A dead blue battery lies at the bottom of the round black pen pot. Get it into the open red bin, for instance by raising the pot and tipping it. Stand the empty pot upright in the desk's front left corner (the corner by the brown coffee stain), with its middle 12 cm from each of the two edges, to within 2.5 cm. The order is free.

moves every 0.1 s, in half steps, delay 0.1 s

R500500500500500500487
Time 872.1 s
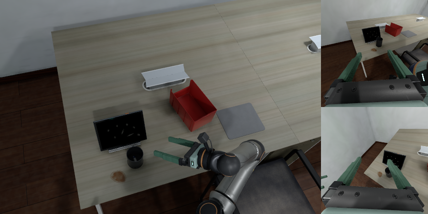C557 R511721357419542541557536574080e600745365 L452757278513540591599488492080e443790181

R500506504
R497516511501496497477
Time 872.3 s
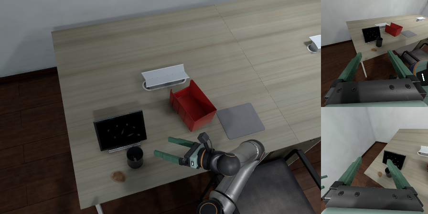C557 R511721357419542541557536574073e600745365 L452757278513540591599488492080e443790181

R494524515503494496500
R493528520504492495500e381562566
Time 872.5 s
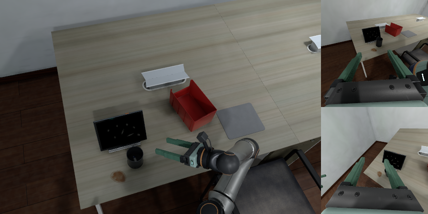C557 R510723359419543540556535575056e596748368 L452757278512540591599488492080e443790181

R491532521504492495500e383566549 Le500500500
R492534523504494495500e421560523
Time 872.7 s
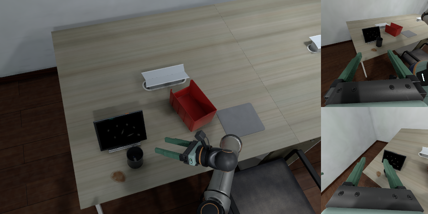C557 R509727360418543538553533578055e582755375 L452757278512540591599488492080e442790181

R492544527505492493487e445566508
R485564536506486490500e462588494
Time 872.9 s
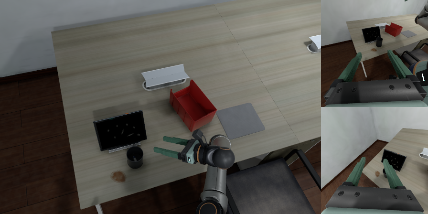C557 R508731363418544536552531580051e573762377 L452757278513540591599488492080e442790181

R483578544507482487500e476604481
R483586548507482487500e496606468
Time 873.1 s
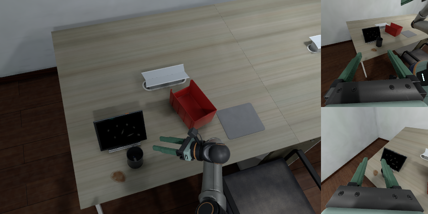C557 R506739367417547532547527584042e568772377 L452757278512540591599488492080e443790181

R481592549508480486500e520598457
R481594549510480485500e539582451
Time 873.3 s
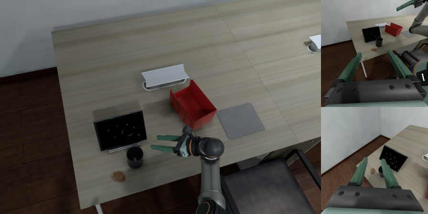C557 R504749372417550526542523588042e567784373 L452757278513540591599488492080e443790181

R483596548510480485500e553562450
R484596545508480486500e554546452
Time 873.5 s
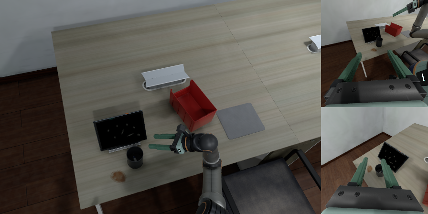C557 R502759378418553522536517592042e571793368 L452757278513540591599488492080e443790181

R486596544508478486500e534538458
R486598544508478486500
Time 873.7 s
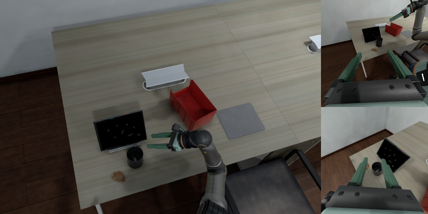C557 R500770383420557517529513595042e577799363 L452757278513540591599488492080e443790181

R485600543508480486500
R486598540508480486500
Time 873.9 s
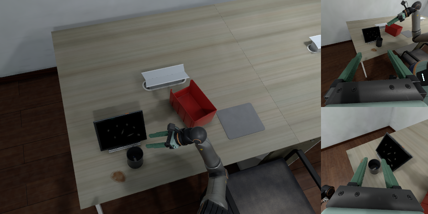C557 R499781387421561512521509597042e579803359 L452757278513540591599488492080e443790181

R487596539508480486500
R491582533509482488500
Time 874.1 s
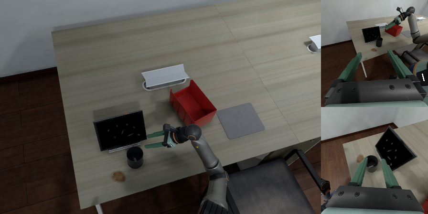C557 R497792391424564507514505599042e580805356 L452757278513540591599488492080e443790181

R493566524507486492500
R494544515504492495500
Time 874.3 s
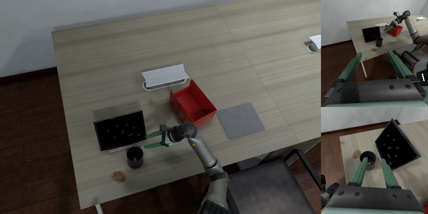C557 R496801395426567504507502600042e581806355 L452757278512540591599488492080e443790181

R496526509503496496500
hold
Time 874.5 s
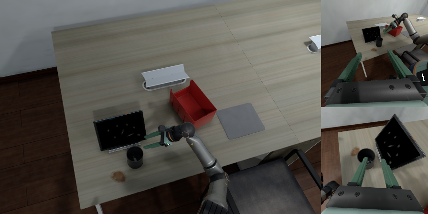C557 R496805396427568503504500600042e581806355 L452757278512540591599488492080e443790181

R501502502
hold
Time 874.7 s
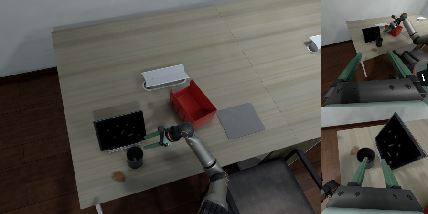C557 R496806396427569503504500600042e581806355 L452757278512540591599488492080e443790181

hold
hold
R496508500
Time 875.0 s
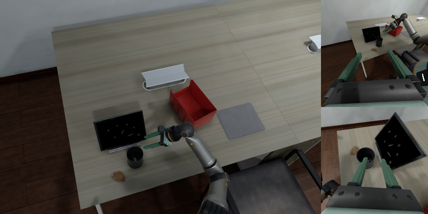C557 R496806396427569503504500600042e581806355 L452757278512540591599488492080e443790181

R489518501
R482534501
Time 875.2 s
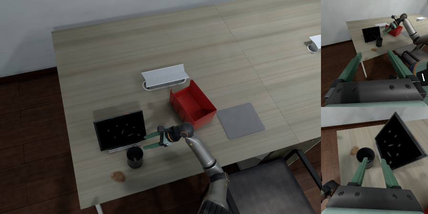C557 R495807396427569503504500600042e581806354 L452757278512540591599488492080e443790181

R472546499
R464554501e480520488
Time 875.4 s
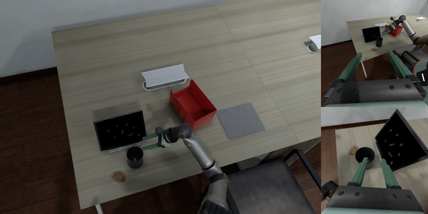C557 R493812396427569503504500600042e580807354 L452757278512540591599488492080e443790181

R459552504
R459544504
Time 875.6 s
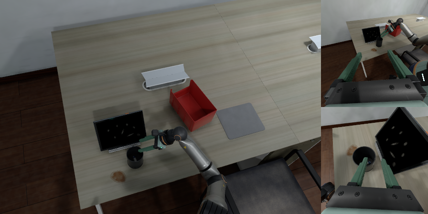C557 R488818396428569503504500600042e578810352 L452757278512540591599488492080e443790181

R464534501
R475522500
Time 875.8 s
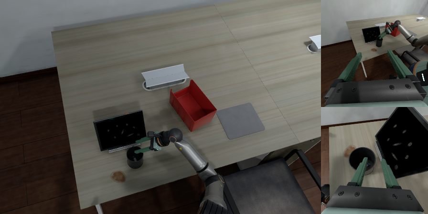C557 R484822396428569503504500600042e576811352 L452757278512540591599488492080e443790181

R485514502
hold
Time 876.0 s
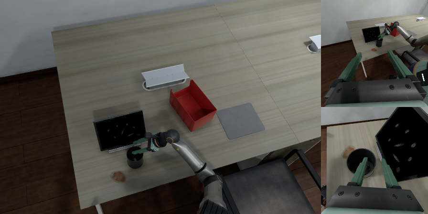C557 R482824396428569503504500600042e574811352 L452757278512540591599488492080e443790181

R498502501
hold
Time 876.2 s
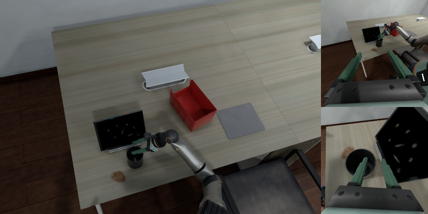C557 R481825396428569503504500600042e574812352 L452757278512540591599488492080e443790181

R500500500500500500460
R500500500500500500460
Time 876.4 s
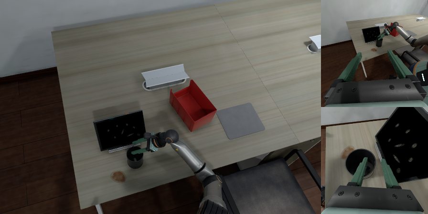C557 R481825396428569503504500600040e574812352 L452757278512540591599488492080e443790181

R500500500500500500464
hold
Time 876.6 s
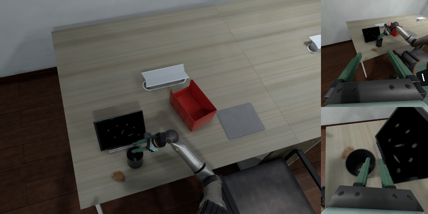C557 R481825396428569503504500600022e574812352 L452757278513540591599488492080e443790181

hold
hold
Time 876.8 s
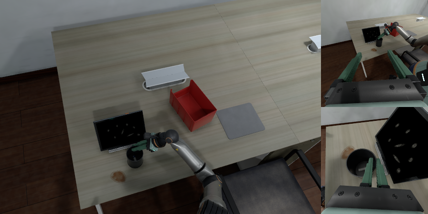C557 R481825396428569503504500600009e574812352 L452757278513540591599488492080e443790181

hold
hold
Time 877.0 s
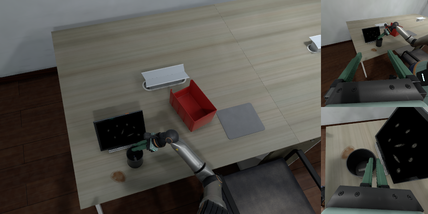C557 R481825396428569503504500600009e574812352 L452757278513540591599488492080e443790181

hold
hold
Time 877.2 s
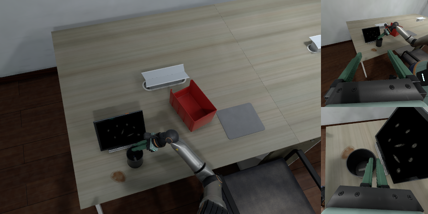C557 R481825396428569503504500600009e574812352 L452757278513540591599488492080e443790181

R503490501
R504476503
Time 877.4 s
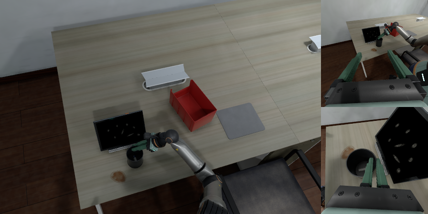C557 R481825396428569503504500600009e574812352 L452757278513540591599488492080e443790181

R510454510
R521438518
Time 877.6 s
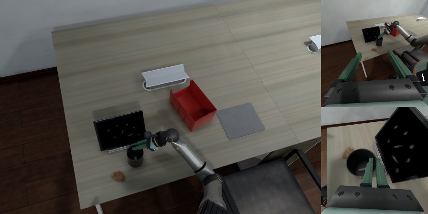C557 R482822397428569503504500600009e574811353 L452757278513540591599488492080e443790181

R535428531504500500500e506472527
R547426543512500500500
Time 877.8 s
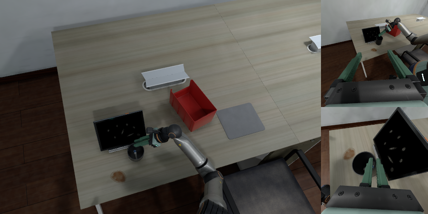C557 R485814400428569503504499600010e574808356 L452757278513540591599488492080e443790181

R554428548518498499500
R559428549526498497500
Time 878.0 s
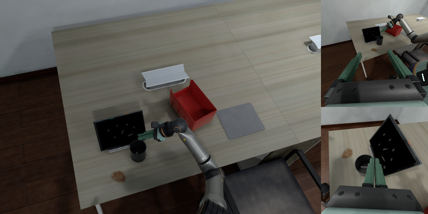C557 R490806405427568507504494600000e575805358 L452757278513540591599488492080e443790181

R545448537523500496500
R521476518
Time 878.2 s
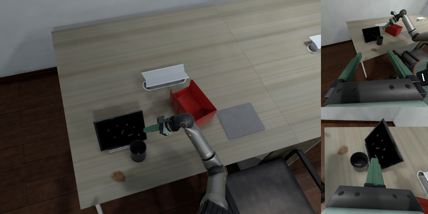C557 R496798410428568513503484599000e578801361 L452757278513540591599488492080e443790181

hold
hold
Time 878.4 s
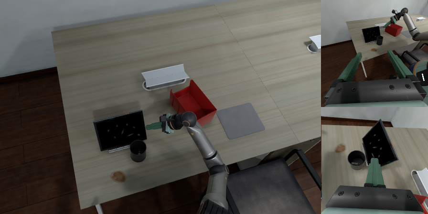C557 R497797412428568515503482598000e579799361 L452757278513540591599488492080e443790181

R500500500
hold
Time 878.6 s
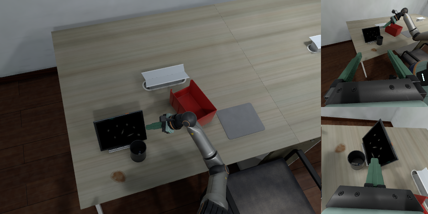C557 R497797412428568515503482598000e579799362 L452757278513540591599488492080e443790181

hold
R502500492498500501514
R505504481494502501528
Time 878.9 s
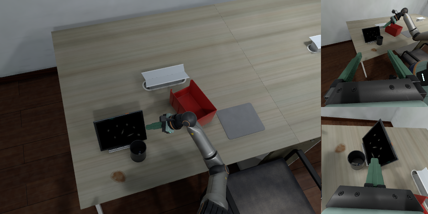C557 R497797412428568515503482598000e579799362 L452757278513540591599488492080e443790181

R510522472487504501500
R510542469482506501533
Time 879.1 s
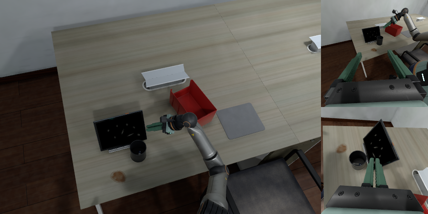C557 R498797410428568514504484599009e580800361 L452757278513540591599488492080e443790181

R507552476483506502500
R505550484485506502500
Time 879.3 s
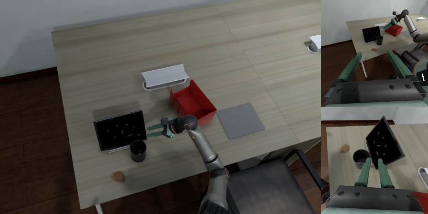C557 R499802406428569511506491599027e580803358 L452757278513540591599488492080e443790181

R503540489487504501500
R502524495491502500500
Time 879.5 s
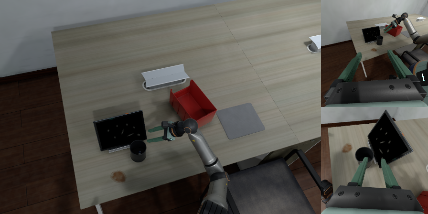C557 R500807404428569509509496600042e581806355 L452757278513540591599488492080e443790181

R501512497
R500504500
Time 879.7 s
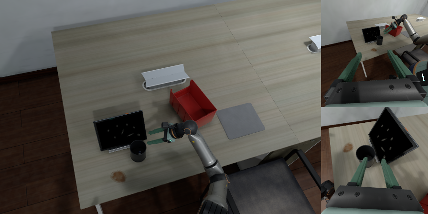C557 R500810404428569507510500600042e581807353 L452757278513540591599488492080e443790181

hold
hold
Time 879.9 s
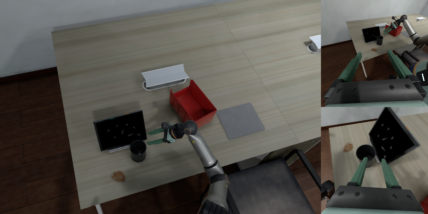C557 R500811403428569507510500600042e581808353 L452757278513540591599488492080e443790181

hold
R494504501
R488512502
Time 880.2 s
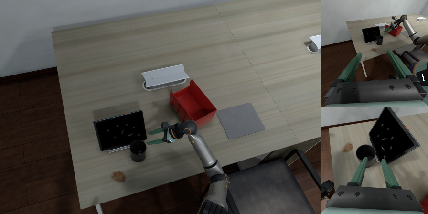C557 R500811404428569507510500600042e581808353 L452757278513540591599488492080e443790181

R477524504501502502500
R466534505
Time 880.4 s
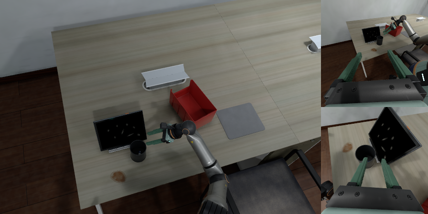C557 R498812404428569507510500600042e581808353 L452757278512540591599488492080e443790181

R457540505
R456540506e472512499
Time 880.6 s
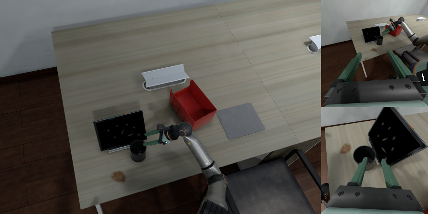C557 R494817404428569508510500599042e579809353 L452757278512540591599488492080e443790181

R463536507
R469530506
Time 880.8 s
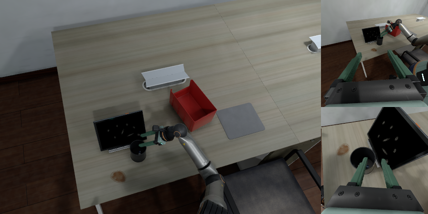C557 R489821405428569507510500599042e576810353 L452757278512540591599488492080e443790181

R479520503
R487512501
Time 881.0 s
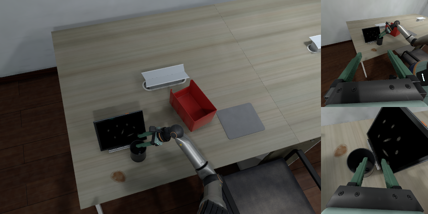C557 R486824405428569507510500600042e574811353 L452757278512540591599488492080e443790181

hold
hold
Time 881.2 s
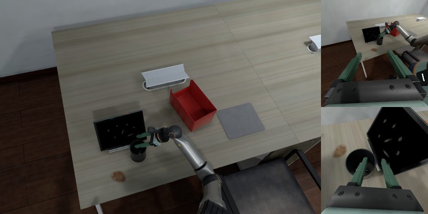C557 R485825405428569508510500599042e573811353 L452757278512540591599488492080e443790181

R500500500500500500460
R500500500500500500460
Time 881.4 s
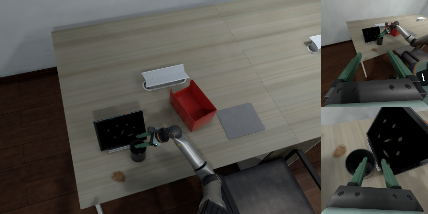C557 R485825405428569508510499599042e573811353 L452757278512540591599488492080e443790181

R500500500500500500461
hold
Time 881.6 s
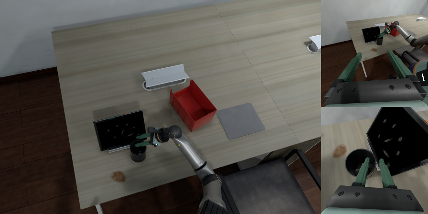C557 R485825405428569508510499599026e573811353 L452757278512540591599488492080e443790181

hold
hold
